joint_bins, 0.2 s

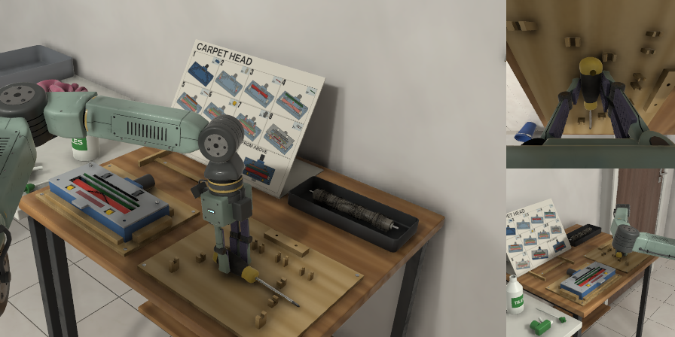R joints -50 103 87 113 73 81 -152, 673 -90 26, 0 -13 -99, 100 0 0, 33. Torso joints 602. Base. Camera 20 -667 706, 68 55 -48, 65 -76 4

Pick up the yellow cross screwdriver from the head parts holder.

128 128 128 128 128 128 128 1 128 128 128 128
